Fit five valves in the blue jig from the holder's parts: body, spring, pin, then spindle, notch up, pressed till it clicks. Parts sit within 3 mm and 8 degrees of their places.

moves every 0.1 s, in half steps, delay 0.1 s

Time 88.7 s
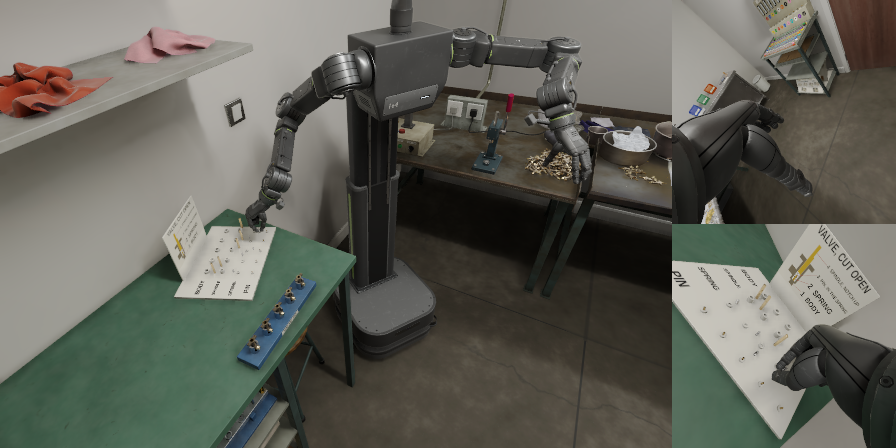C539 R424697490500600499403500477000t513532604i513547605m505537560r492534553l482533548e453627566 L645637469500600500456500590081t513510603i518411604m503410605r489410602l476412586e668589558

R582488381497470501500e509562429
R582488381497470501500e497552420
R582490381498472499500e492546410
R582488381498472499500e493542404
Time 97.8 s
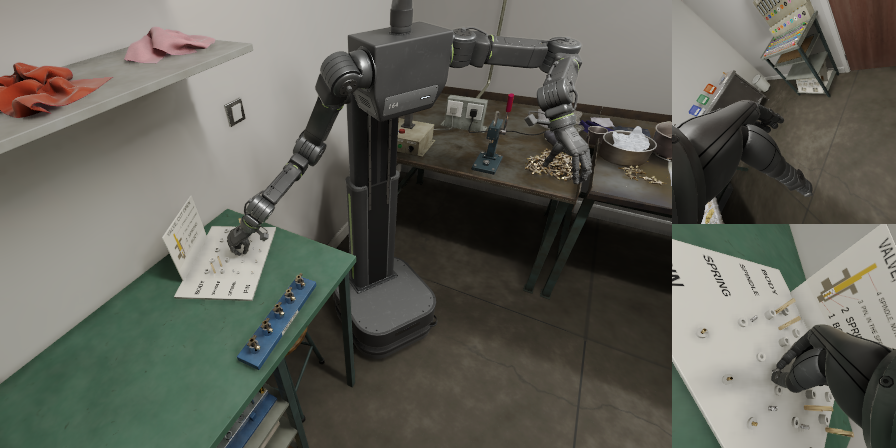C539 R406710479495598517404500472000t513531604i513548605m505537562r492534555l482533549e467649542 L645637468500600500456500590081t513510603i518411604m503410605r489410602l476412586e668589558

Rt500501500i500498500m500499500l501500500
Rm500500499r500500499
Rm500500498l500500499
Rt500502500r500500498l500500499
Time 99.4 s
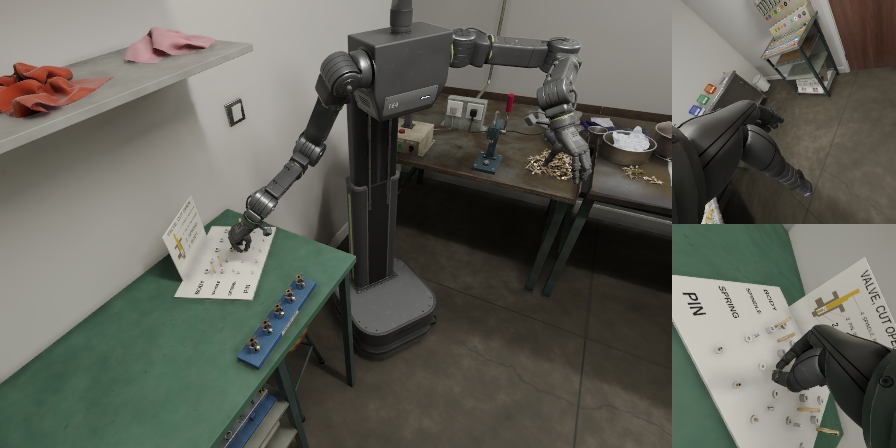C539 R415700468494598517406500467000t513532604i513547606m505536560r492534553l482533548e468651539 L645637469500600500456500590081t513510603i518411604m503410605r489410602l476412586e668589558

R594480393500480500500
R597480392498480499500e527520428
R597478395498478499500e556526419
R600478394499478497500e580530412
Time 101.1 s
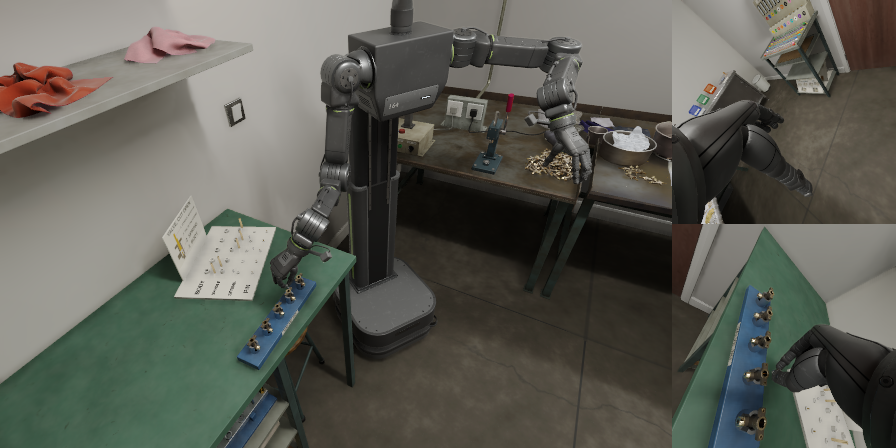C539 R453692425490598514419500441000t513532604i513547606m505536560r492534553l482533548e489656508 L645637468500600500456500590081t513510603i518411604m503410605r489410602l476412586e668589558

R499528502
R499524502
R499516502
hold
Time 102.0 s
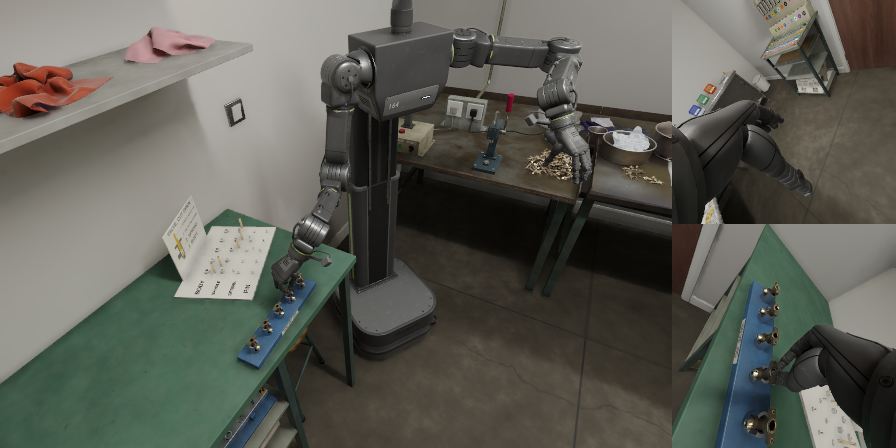C539 R453696425490598514419500441000t513532604i513547606m505536560r492534553l482533548e490657508 L645637468500600500456500590081t513510603i518411604m503410605r489410602l476412586e668589558

Rt500499500i500501500
Rt500498500i500502500
Rt500497500i500503500
Rt500497500i500504500
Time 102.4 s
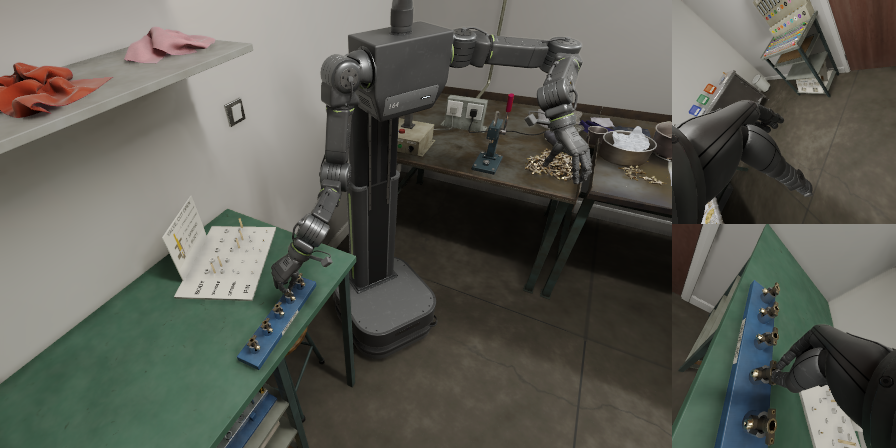C539 R453696425490599514419500441000t513530604i513548606m505536560r492534553l482533548e490657508 L645637468500600500456500590081t513510603i518411604m503410605r489410602l476412586e668589558

Rt500498500i499504500m500500501r500500501l500500501
hold
Rt500499500m500500502r500500502
Rl500500501
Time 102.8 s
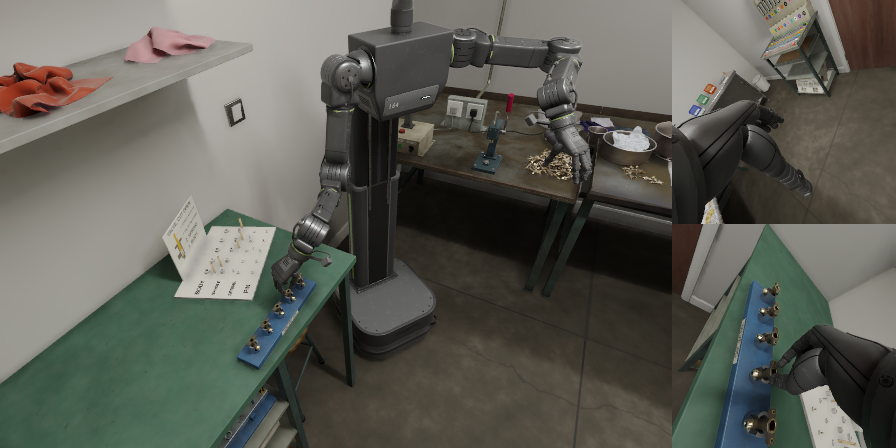C539 R453696425490599514419500441005t513527604i513552606m505537562r492534555l482533549e490657508 L645637468500600500456500590081t513510603i518411604m503410605r489410602l476412586e668589558

Rl500500501
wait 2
R498478503
R495460509502498501500e504502500
R480450530503494502500e505504515
R462458554505488503500e502506536
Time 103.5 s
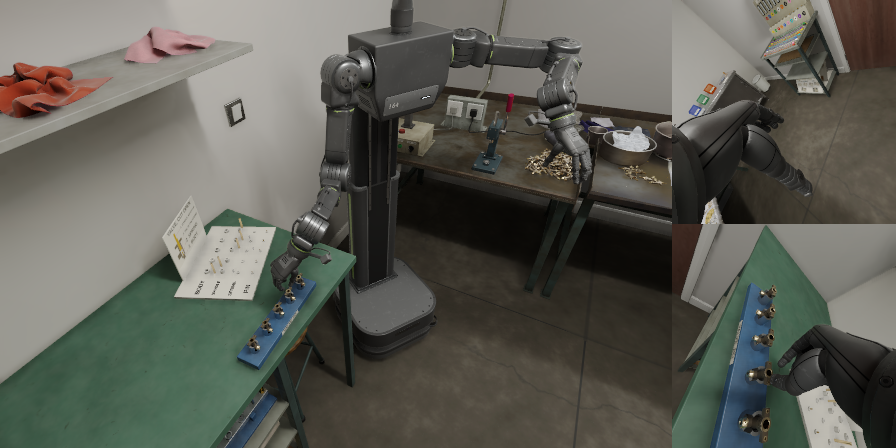C539 R452691427489598515420500440005t513527604i513552606m505537562r492534555l482533549e490657508 L645637468500600500456500590081t513510603i518411604m503410605r489410602l476412586e668589558

R442476582507484504500
R430494603509480508500
R424510613511480509500
R422518616512480511500
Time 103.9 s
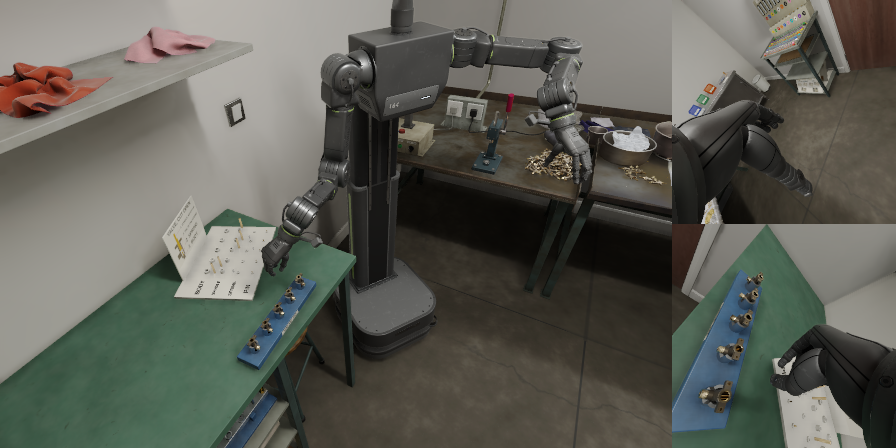C539 R443690440485597517426500433005t513527604i513552606m505537562r492534555l482533549e487658521 L645637469500600500456500590081t513510603i518411604m503410605r489410602l476412586e668589558

R424520620512482511500
R425518623511482513500
R428514625511484513500
R428510625513486514500
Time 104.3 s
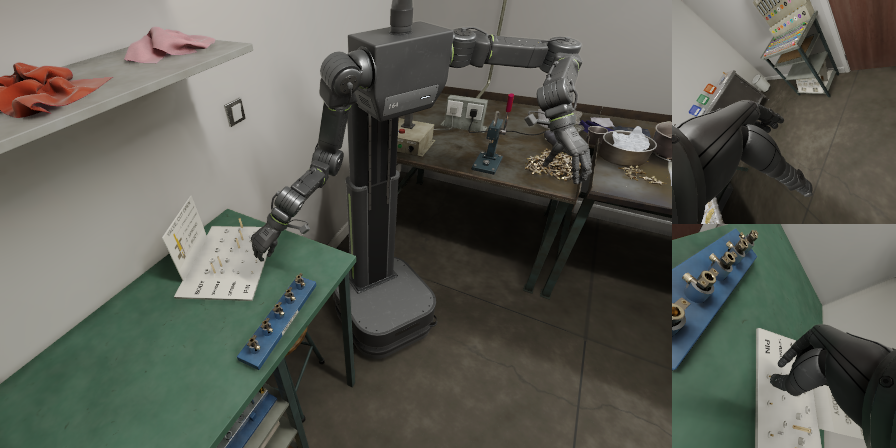C539 R431693459477595521433500426005t513527604i513552606m505537562r492534555l482533549e481655538 L645637468500600500456500590081t513510603i518411604m503410605r489410602l476412586e668589558

R430508626513488514500e458452614
R429506628513488514500e435430622
R431508629511488513500e431418620
R432512627511488513500e450420607
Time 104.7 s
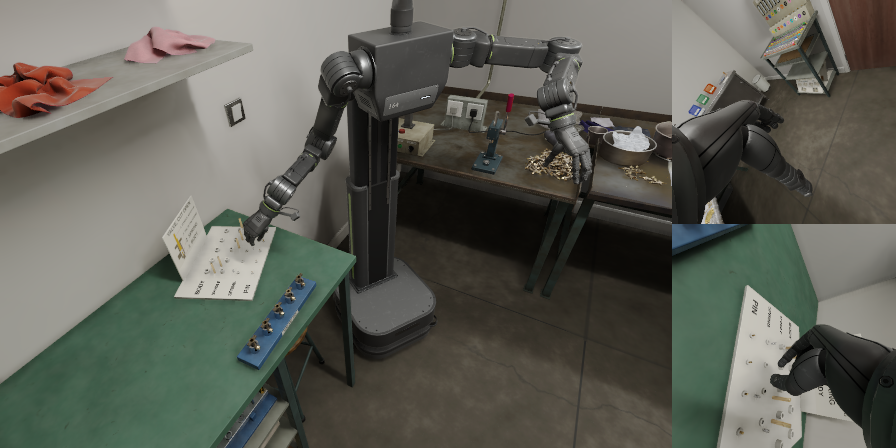C539 R420694479468591526438500422005t513527604i513552606m505537562r492534555l482533549e473646557 L645637468500600500456500590081t513510603i518411604m503410605r489410602l476412586e668589558

R435522622509488512500
R441532611509490512500
R455542587507492508500
R472544557503494506500e499482522
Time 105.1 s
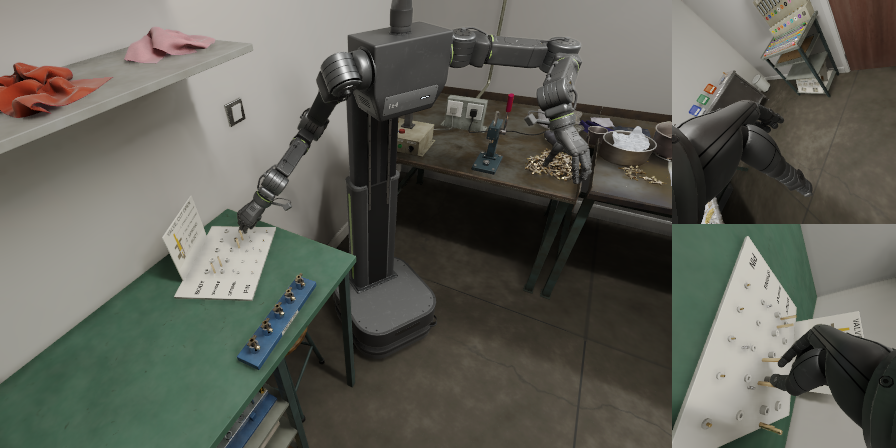C539 R410698497461588528443500418005t513527604i513552606m505537562r492534555l482533549e471637569 L645637469500600500456500590081t513510603i518411604m503410605r489410602l476412586e668589558

R485534530e495490509
hold
hold
hold
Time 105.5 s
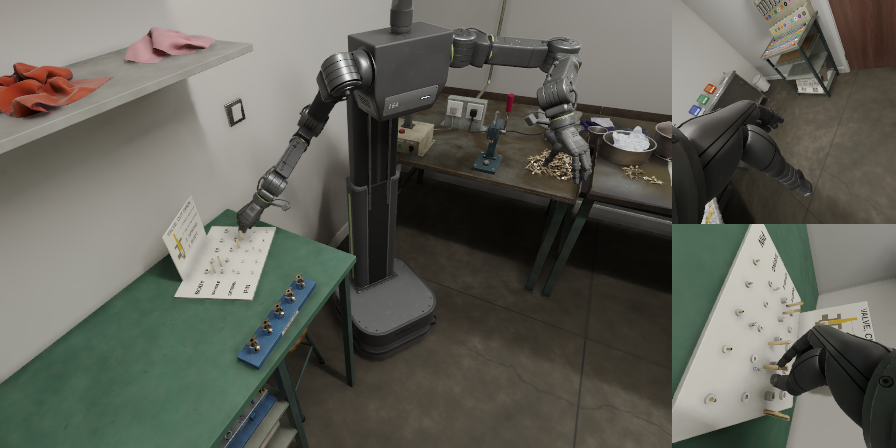C539 R409703501459587528444500417005t513527604i513552606m505537562r492534555l482533549e470636570 L645637469500600500456500590081t513510603i518411604m503410605r489410602l476412586e668589558

hold
hold
R499516502
R500532500
R500544500
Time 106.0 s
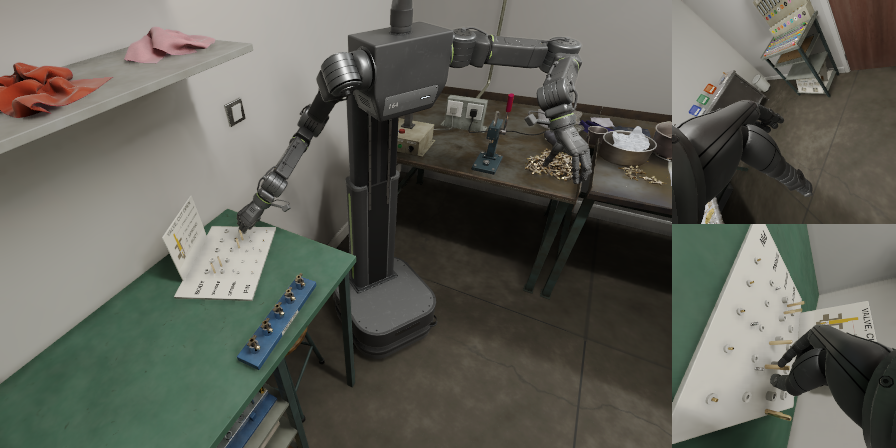C539 R409704501459587528444500417005t513527604i513552606m505537562r492534555l482533549e470636569 L645637469500600500456500590081t513510603i518411604m503410605r489410602l476412586e668589558

R500542500
R500530500
hold
hold
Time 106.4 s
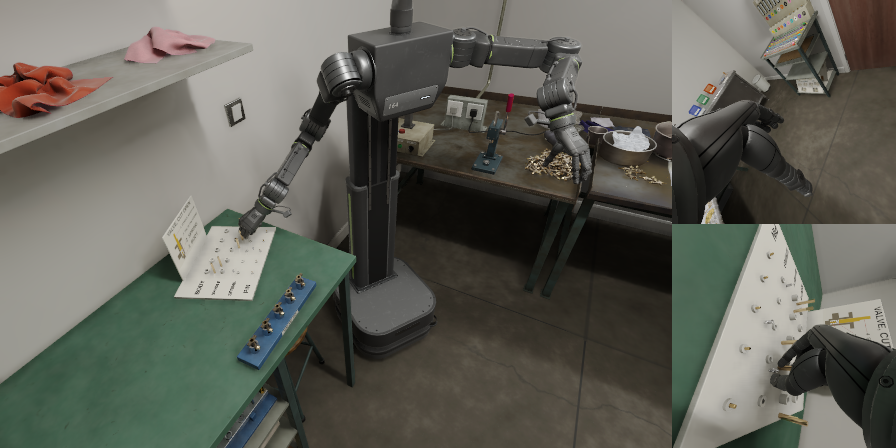C539 R409710500459587528444500417005t513527604i513552606m505537562r492534555l482533549e472639567 L645637468500600500456500590081t513510603i518411604m503410605r489410602l476412586e668589558

hold
hold
R497500501
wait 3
Rt500504501i501494500
hold
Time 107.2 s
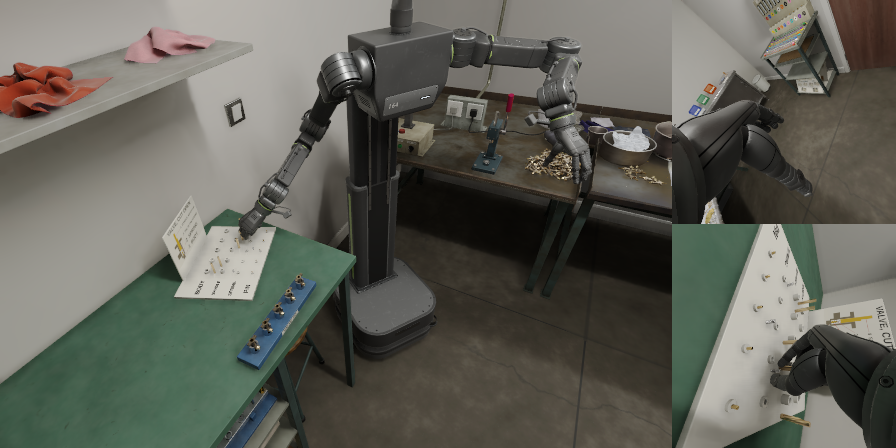C539 R408710500459587528444500417005t513527604i513552606m505537562r492534555l482533549e472639567 L645637469500600500456500590081t513510603i518411604m503410605r489410602l476412586e668589558

Rt500505500
Rt500504499i500495499
Rt500502500i500499500
Rt500501500
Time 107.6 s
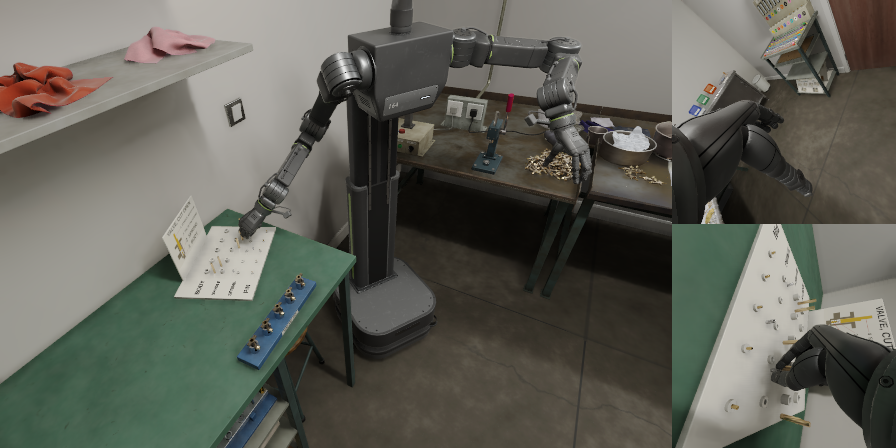C539 R408710500459587528444500417000t513531605i513547606m505537562r492534555l482533549e472639567 L645637469500600500456500590081t513510603i518411604m503410605r489410602l476412586e668589558

Ri500501500
hold
hold
Rt500502499i500499499
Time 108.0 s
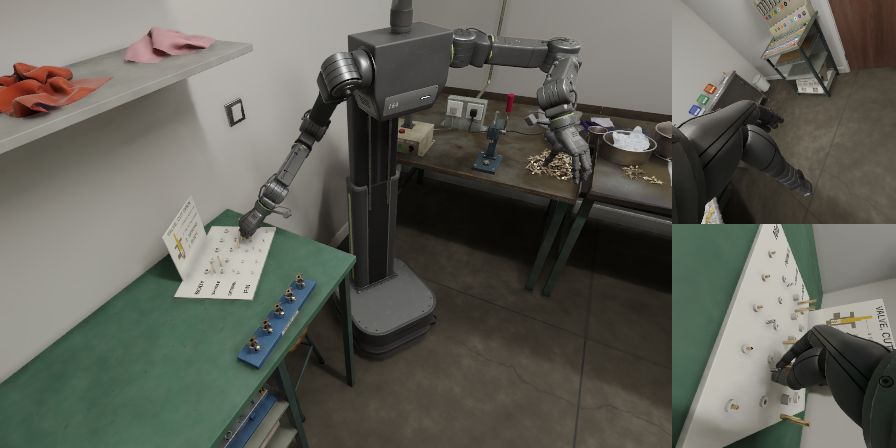C539 R408710500459587528444500417000t513531605i513548606m505537562r492534555l482533549e472639567 L645637469500600500456500590081t513510603i518411604m503410605r489410602l476412586e668589558

hold
R500484500
R500462496i500498499
R510444474t500499500i500499500
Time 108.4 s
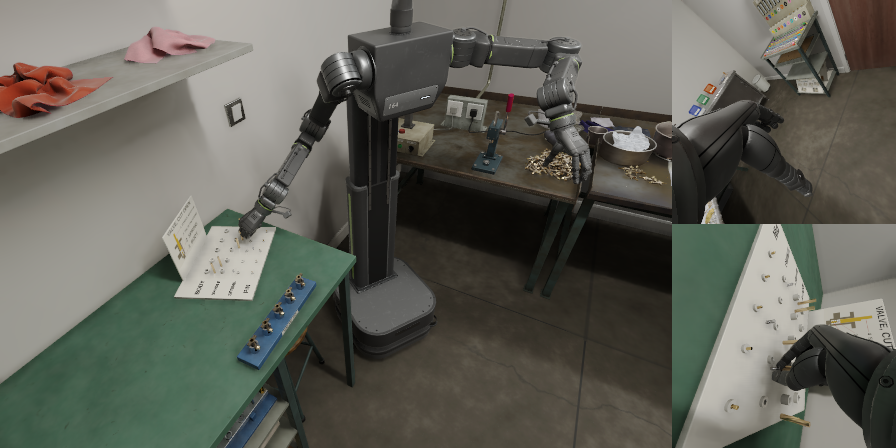C539 R409709500459587528444500417000t513533604i514547605m505537562r492534555l482533549e471638568 L645637469500600500456500590081t513510603i518411604m503410605r489410602l476412586e668589558

R524436442t500499500
R539442412
R551452386e479532440
R557466373e457528422
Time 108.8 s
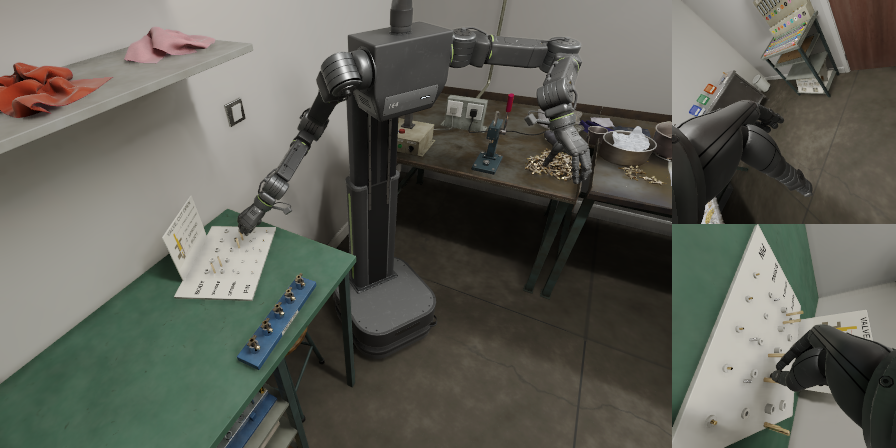C539 R414699489459587528444500417000t513532604i514546605m505537562r492534555l482533549e469640564 L645637469500600500456500590081t513510603i518411604m503410605r489410602l476412586e668589558

R558476367e442522409
R559482365e453526397
R559484365e485542385
R559486365
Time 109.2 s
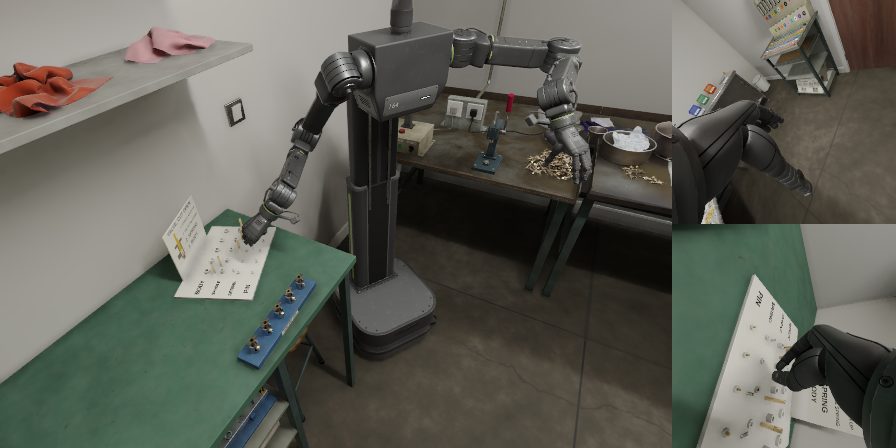C539 R423696468459587528444500417000t513532604i514546605m505537562r492534555l482533549e463645549 L645637468500600500456500590081t513510603i518411604m503410605r489410602l476412586e668589558

R560486364500500500500
R562488365
R562488365e559540365
R559488365e590538363
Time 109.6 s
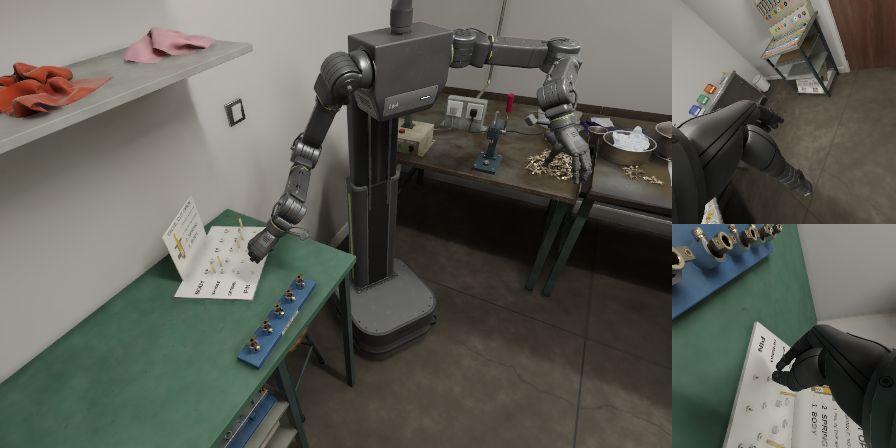C539 R431694449459587528444500417000t513532604i514546605m505537562r492534555l482533549e466652528 L645637468500600500456500590081t513510603i518411604m503410605r489410602l476412586e668589558

R562488365e611530359
R563488366e601512360
R561490369e593496362
R553490387e574484383
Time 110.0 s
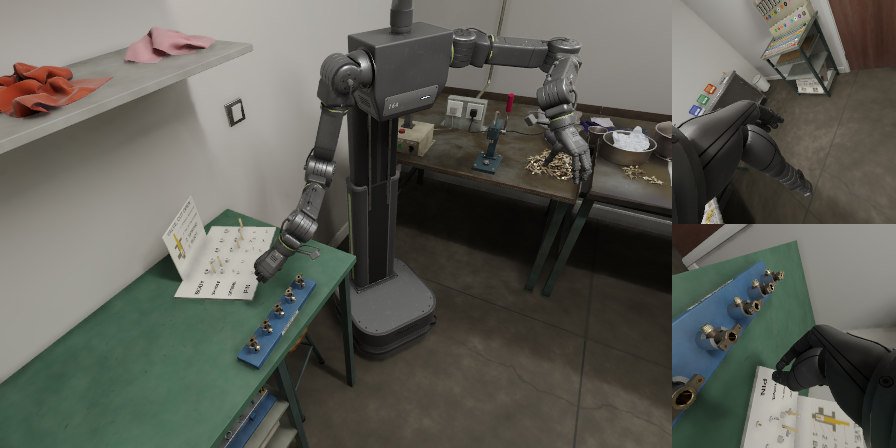C539 R440693427459587529444500417000t513532604i514546605m505537562r492534555l482533549e482655506 L645637468500600500456500590081t513510603i518411604m503410605r489410602l476412586e668589558

R543492409e551480407
R527494442
R513496469
hold
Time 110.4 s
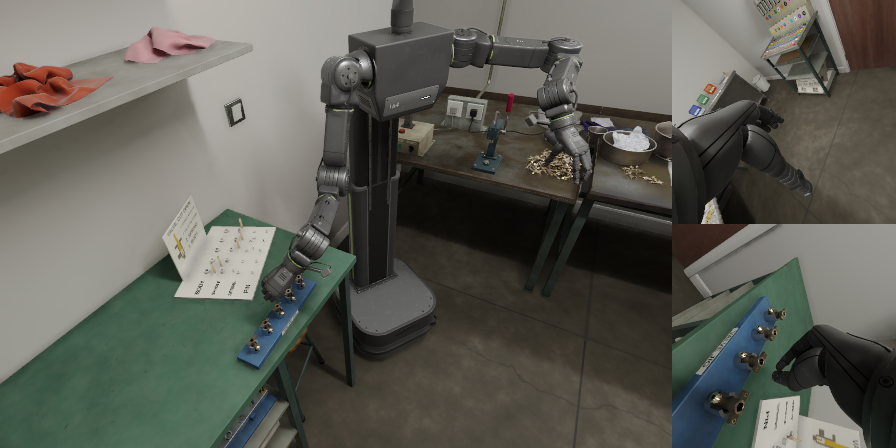C539 R447692413459586528444500417000t513532604i514546605m505537562r492534555l482533549e488653494 L645637468500600500456500590081t513510603i518411604m503410605r489410602l476412586e668589558

hold
hold
hold
Ri500501500
Rt500494502i499509502
